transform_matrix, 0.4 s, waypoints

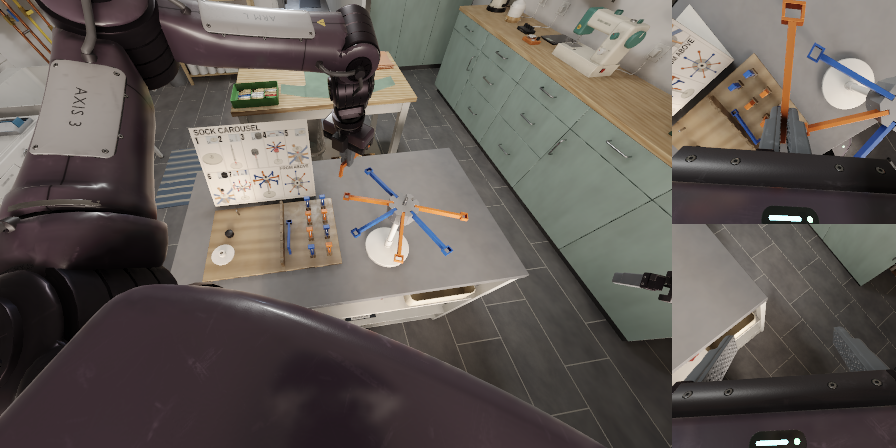R 430 -467 1224, 51 -23 -83, -12 -97 20, 110. L 570 170 1194, 16 4 -99, -23 -97 -7, 7. Base. Head 22 57. Camera 120 24 1610, 50 20 -84, 37 -93 0
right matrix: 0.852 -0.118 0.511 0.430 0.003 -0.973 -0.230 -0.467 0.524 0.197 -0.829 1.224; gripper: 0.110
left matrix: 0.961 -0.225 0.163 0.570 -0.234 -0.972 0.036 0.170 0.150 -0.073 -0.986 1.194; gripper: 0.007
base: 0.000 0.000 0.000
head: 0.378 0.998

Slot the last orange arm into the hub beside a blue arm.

right matrix: 0.852 -0.117 0.511 0.431 0.004 -0.973 -0.230 -0.467 0.524 0.198 -0.828 1.224
left matrix: 0.974 0.046 0.220 0.585 0.038 -0.998 0.041 0.064 0.221 -0.031 -0.975 1.203; gripper: 0.000
head: 0.381 0.999
